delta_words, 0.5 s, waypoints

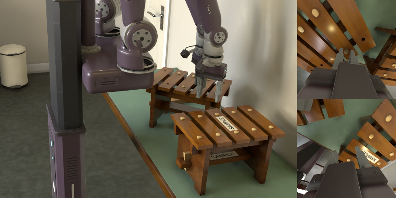R 240 590 1324, 0 100 1, 91 0 -42, 56. L 232 611 1488, 0 100 0, 33 1 -94, 22. Base. Camera 842, 2 42 91, 100 -5 0

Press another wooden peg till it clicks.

L down 5 close 22 B500500500
